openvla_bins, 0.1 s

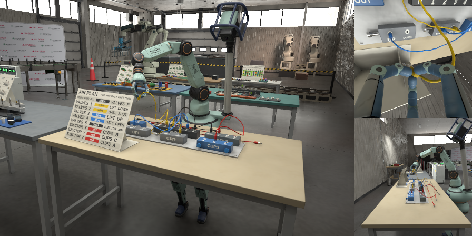R -226 -121 1505, 7 96 -25, 54 -25 -80, 10, tips 0 -11 131, 12 4 133, -13 6 133. Base. Camera 510, 3 -97 -25

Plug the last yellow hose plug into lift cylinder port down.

134 146 128 121 140 118 0 128 128 128 128 128 128 128 128 128 128 128 128
